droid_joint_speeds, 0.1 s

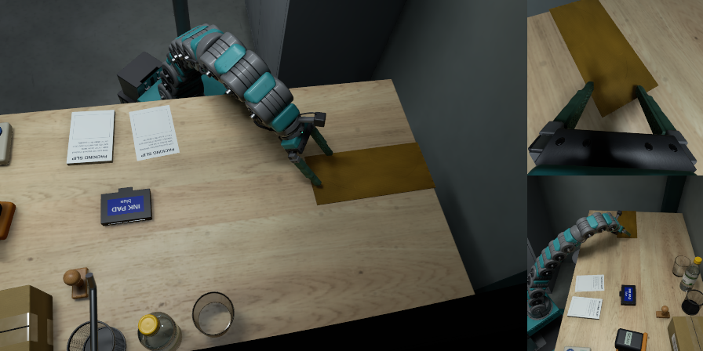R joints 15 10 6 6 14 30 148, 697 -171 924, 65 15 -74, 22 -98 -1, 80. Torso joints 200. Camera 806 -684 1808, -21 41 -89, 81 58 7

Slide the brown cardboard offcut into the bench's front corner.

[0.00, -0.02, 0.00, 0.05, -0.01, -0.05, -0.03, 0.00, 0.000]
